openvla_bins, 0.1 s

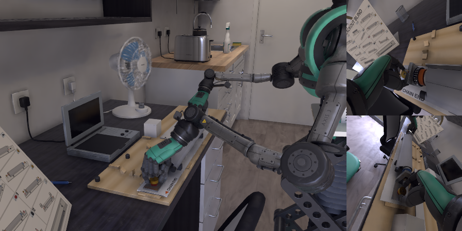R 121 26 1349, -4 97 25, -52 19 -83, 10, tips 15 29 124, 15 65 125, 7 43 71, -10 40 63, -21 39 57. L -51 189 885, -8 96 28, 94 -2 34, 11, tips 15 -32 124, 15 -73 126, 6 -44 74, -10 -40 66, -21 -39 59. Base. Camera 511, 0 -94 -33

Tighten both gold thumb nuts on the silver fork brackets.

128 128 128 128 128 128 0 128 128 128 128 128 128 128 128 128 128 128 128 128 128 128 128 128 128 128 128 128 27 128 130 128 129 129 128 128 128 128 128 128 128 128 128 128 128 128 128
